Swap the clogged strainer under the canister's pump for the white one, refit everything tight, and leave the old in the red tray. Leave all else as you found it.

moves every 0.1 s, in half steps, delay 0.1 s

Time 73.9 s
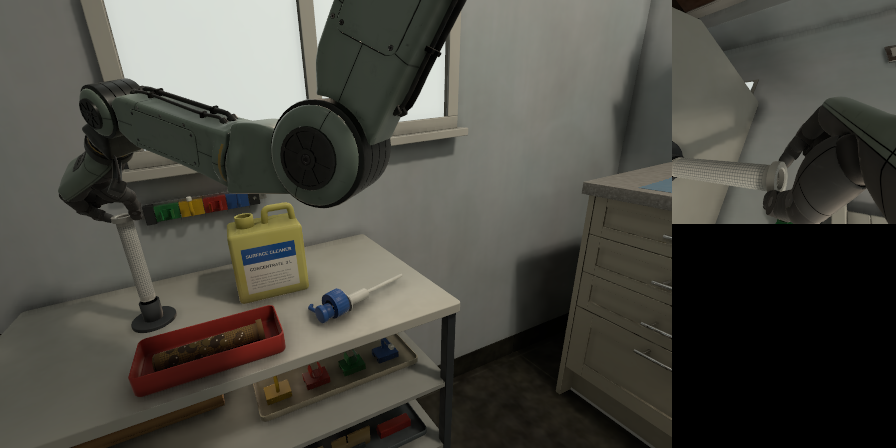C520 R391539406496577564400500495019t519529649i520582650m508553576r487551568e498511337

R548430528500518500500
R564424535498522499500
R573420541498526499500
R574416543498528499500
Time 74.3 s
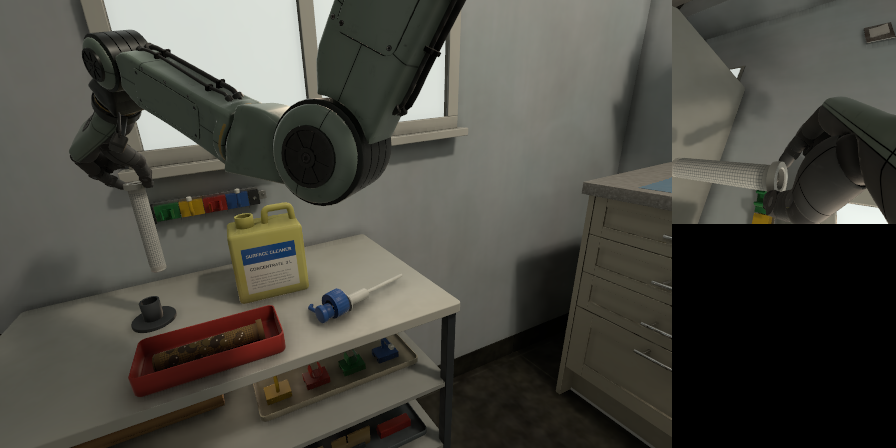C520 R401525411503577564400499505019t519529649i520582650m508553576r487551567e499511338

R576418542498530499500
R581422542499530497500
R586434544501530498500
R592452546501530498500
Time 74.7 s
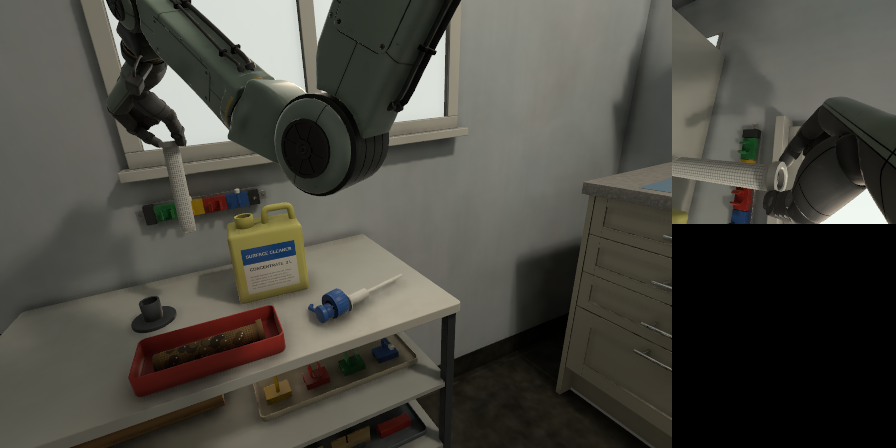C520 R419507420516578561403499526019t519529649i520582650m508553576r487551567e499510343

R589474542501528498500
R576494538503524497500
R554508528503518497500
R531516515501510498500
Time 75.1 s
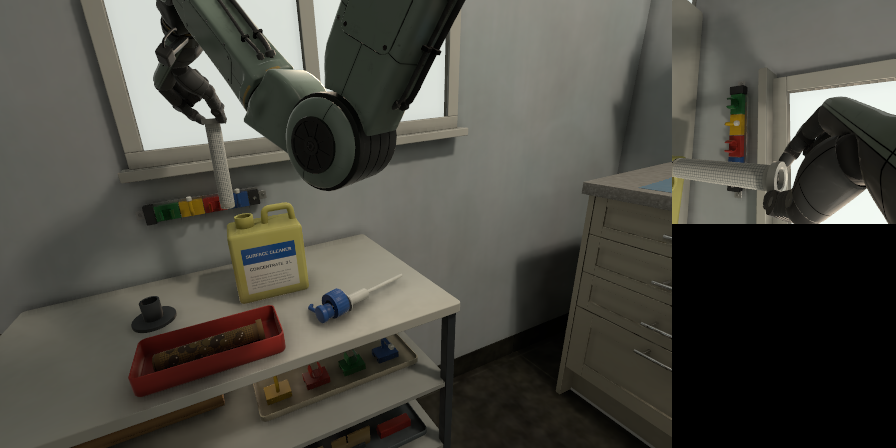C520 R439501429529577557411499546019t519529649i520582650m508553576r487551567e503511346

R513514505501504498500
hold
R500502500
hold
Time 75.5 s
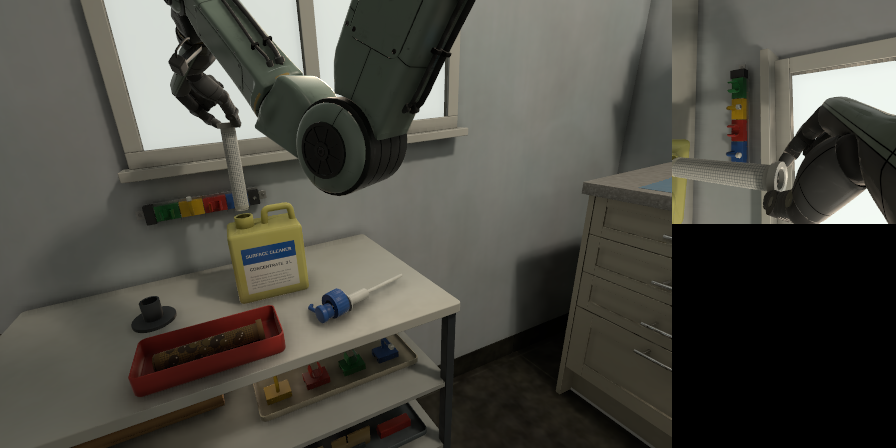C520 R442503430531577556413500549019t519529649i520582650m508553576r487551567e504511345

hold
R498506499
R498514499
R501520498
